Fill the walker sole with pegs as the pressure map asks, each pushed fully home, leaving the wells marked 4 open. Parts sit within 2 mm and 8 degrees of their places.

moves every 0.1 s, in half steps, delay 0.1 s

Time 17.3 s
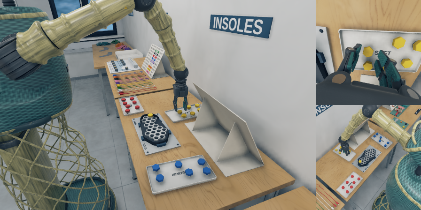C528 R535645516500600500599500513048e489490463

hold
hold
hold
R498506504500500500492
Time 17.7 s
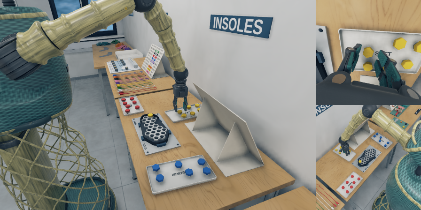C528 R535646516500600500599500514048e489490463

R496512505
R498516504
R498514501
R497510499
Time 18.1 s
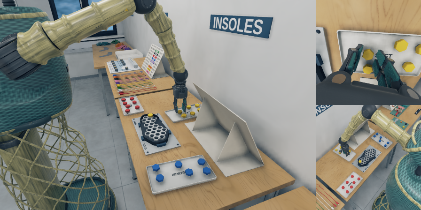C528 R534648517500600500599500514040e489492464

hold
hold
R500500500500500500478
hold
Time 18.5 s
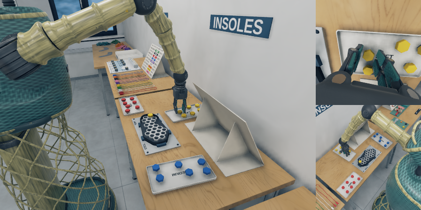C528 R534649517500600500599500514040e489493465

hold
hold
hold
hold
R498490501
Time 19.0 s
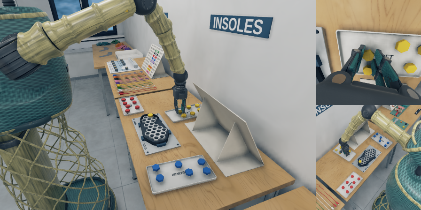C528 R534649517500600500599500514028e489493464

R498476501500502500500
R493454497500512500500
R484440491500524500500
R462438479500532500500
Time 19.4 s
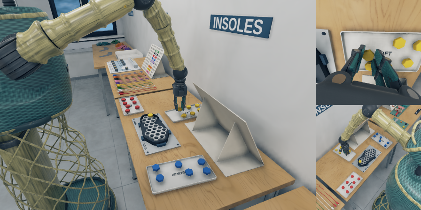C528 R533642516500600500600500507028e488488464

R437450467500536500500
R423468457500538500500
R418484453498538501500
R416494453498538501500
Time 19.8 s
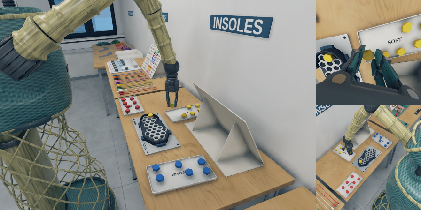C528 R519633508501600501598499480028e479472465

R416500453498538501500
R420502455498538501500
R426504458498538501500
R439508466498538501500
